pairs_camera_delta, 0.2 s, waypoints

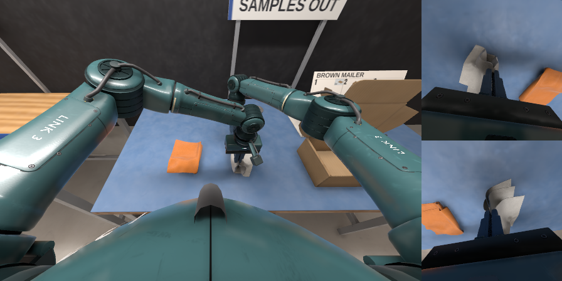R 98 -28 621, -1 86 51, 100 0 2, 4. L 104 71 537, -1 62 79, -100 1 -2, 4. Base. Head 0 49. Camera 527, 0 -66 -75

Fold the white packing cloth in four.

R: position x=-40 y=+26 z=+29 rotation rx=+0.3 ry=-0.1 rz=+0.0 grip=-4 | L: position x=-39 y=+26 z=+28 rotation rx=-0.1 ry=-0.1 rz=+0.0 grip=+2 | base forward=+0 left=+0 turn_left=+0.0
